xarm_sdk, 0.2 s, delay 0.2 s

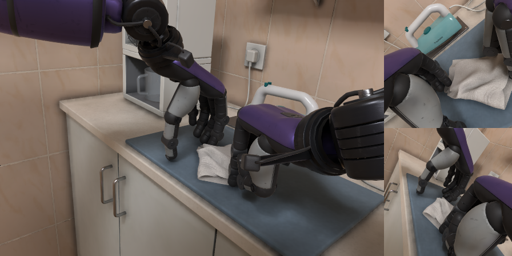R 746 -325 873, 37 20 -91, 88 23 41, 0, tips 37 77 141, 30 84 218, 11 76 130, -17 70 116, -39 68 105. L 882 -221 880, 3 6 -100, -74 68 2, 100, tips 26 -18 218, 37 -145 220, 7 -145 219, -22 -146 213, -48 -149 191. Camera 169 -256 1204, 93 5 -37, 8 -99 7
right.set_servo_cartesian([746.0, -324.6, 873.2, 155.9, -5.4, 106.8])
right.set_gripper_position(0)
right.move_thumb(36.6, 77.0, 140.5)
right.move_index(30.3, 84.0, 218.1)
right.move_middle(10.9, 76.3, 129.8)
right.move_ring(-17.5, 70.2, 115.9)
right.move_little(-39.0, 67.6, 104.6)
left.set_servo_cartesian([881.9, -221.4, 880.0, 179.1, 3.9, -132.7])
left.set_gripper_position(508)
left.move_thumb(25.8, -18.4, 217.7)
left.move_index(36.8, -144.9, 219.6)
left.move_middle(6.9, -144.9, 219.1)
left.move_ring(-21.9, -146.0, 212.8)
left.move_little(-48.2, -149.4, 191.4)

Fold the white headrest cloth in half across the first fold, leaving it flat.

right.set_servo_cartesian([746.6, -325.1, 871.1, 156.0, -5.4, 106.8])
right.move_thumb(37.2, 77.0, 140.3)
right.move_index(29.4, 83.4, 217.9)
right.move_middle(10.9, 76.4, 129.8)
right.move_ring(-17.4, 70.2, 116.4)
right.move_little(-39.3, 67.5, 104.4)
left.set_servo_cartesian([882.2, -219.8, 885.2, 178.9, 3.9, -132.7])
left.move_thumb(25.8, -18.5, 217.7)
left.move_index(36.8, -144.9, 218.6)
left.move_middle(6.9, -145.1, 219.1)
left.move_ring(-21.9, -146.2, 212.8)
left.move_little(-48.1, -149.4, 191.4)
